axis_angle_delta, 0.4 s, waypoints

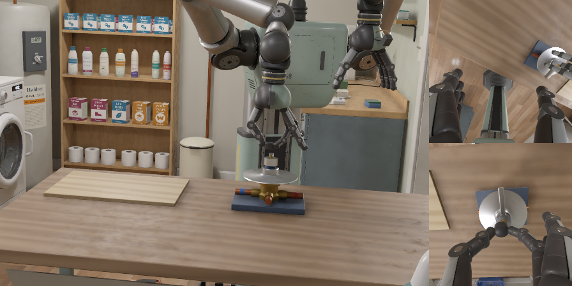R 527 -250 1046, -1 -1 -100, 37 93 -1, 20, tips 0 -18 144, 23 80 145, 0 20 146, -23 86 142. L 518 1 1192, 0 0 -100, 0 -100 0, 126, tips 0 76 145, 23 -74 147, 0 -74 147, -23 -74 147. Base. Camera 1984 -813 1393, -94 27 -22, 27 96 4

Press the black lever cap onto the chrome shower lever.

right position: 0.4 0.6 -1.0; rotation: 0.70 -0.72 -0.01 0.4; gripper: 0.5; thumb: 0.0 1.9 -0.8; index: 0.0 -0.1 0.0; middle: 0.0 -3.0 -1.4; ring: 0.0 0.3 -0.2
left position: -0.1 -0.1 0.1
base: 0.0 0.0 0.0
